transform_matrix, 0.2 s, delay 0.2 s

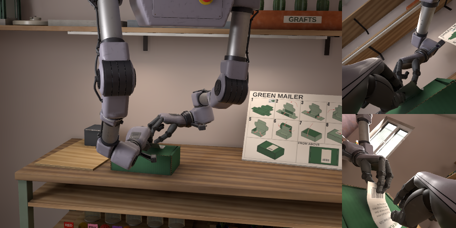R 272 13 106, 0 65 -76, -9 76 65, 13, tips 15 33 124, 22 61 126, 5 61 125, -11 40 66, -27 37 59. L 213 46 100, 75 -39 -53, -47 25 -85, 0, tips 15 -41 123, 21 -51 125, 5 -52 124, -12 -42 56, -28 -39 51. Base. Camera -1328 380 495, 95 -26 -18, -26 -97 2
right matrix: -0.996 -0.091 0.003 0.272 -0.067 0.758 0.649 0.013 -0.061 0.646 -0.761 0.106; gripper: 0.013; thumb: 0.015 0.033 0.124; index: 0.022 0.061 0.126; middle: 0.005 0.061 0.125; ring: -0.011 0.040 0.066; little: -0.027 0.037 0.059
left matrix: -0.461 -0.468 0.754 0.213 -0.887 0.246 -0.390 0.046 -0.003 -0.849 -0.529 0.100; gripper: 0.000; thumb: 0.015 -0.041 0.123; index: 0.021 -0.051 0.125; middle: 0.005 -0.052 0.124; ring: -0.012 -0.042 0.056; little: -0.028 -0.039 0.051
base: 0.000 0.000 0.000

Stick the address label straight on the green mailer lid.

right matrix: -0.996 -0.091 0.004 0.272 -0.066 0.758 0.649 0.013 -0.062 0.646 -0.761 0.102; thumb: 0.015 0.034 0.124; index: 0.022 0.060 0.126; middle: 0.005 0.060 0.125; little: -0.027 0.037 0.060
left matrix: -0.462 -0.469 0.753 0.213 -0.887 0.247 -0.390 0.046 -0.003 -0.848 -0.529 0.100; thumb: 0.016 -0.051 0.119; index: 0.020 -0.044 0.122; middle: 0.005 -0.047 0.122; little: -0.027 -0.039 0.052
